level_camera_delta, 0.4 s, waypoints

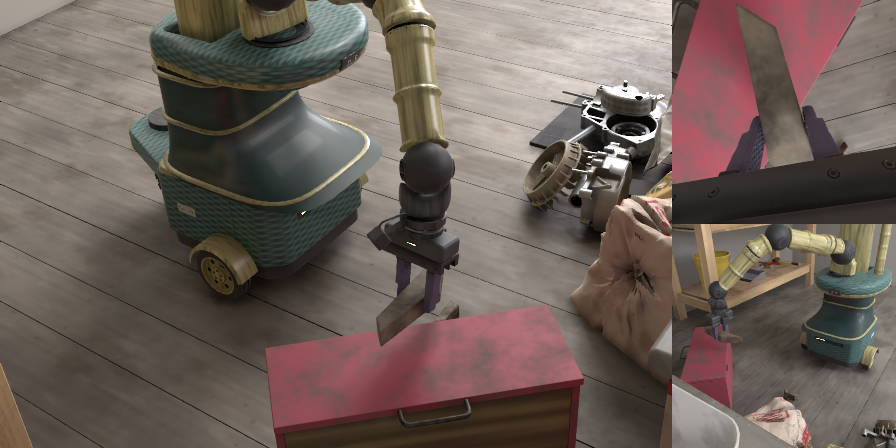R 42 989 1189, -11 99 -12, -76 -1 66, 41. Camera 1330, -5 58 82, 100 8 0

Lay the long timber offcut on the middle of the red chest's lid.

R498522430499503499490
